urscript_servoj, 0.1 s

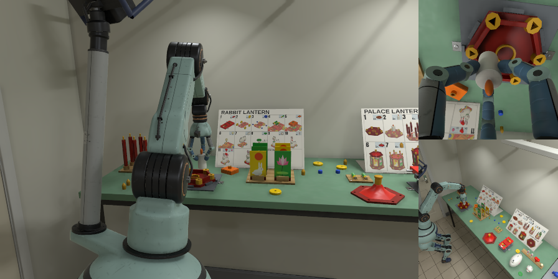R joints -31 27 84 -7 61 -56, 461 272 915, 0 -1 -100, 0 100 -1, 30, tips 0 -22 146, 20 12 146, -20 12 146. Torso joints 178. Base. Camera -559 -542 1274, 78 59 -21, 60 -80 -4
servoj([-0.5339, 0.4646, 1.4577, -0.1180, 1.0689, -0.9857])
rq_move(202)
set_thumb([0.000, -0.022, 0.146])
set_index([0.020, 0.012, 0.146])
set_middle([-0.020, 0.012, 0.146])
set_torso([0.178])
set_base([0.000, 0.000, 0.0000])

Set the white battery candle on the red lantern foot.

servoj([-0.5807, 0.4969, 1.4438, -0.1209, 1.0544, -0.9367])
rq_move(228)
set_thumb([0.000, -0.007, 0.139])
set_index([0.001, 0.001, 0.136])
set_middle([-0.001, 0.001, 0.135])
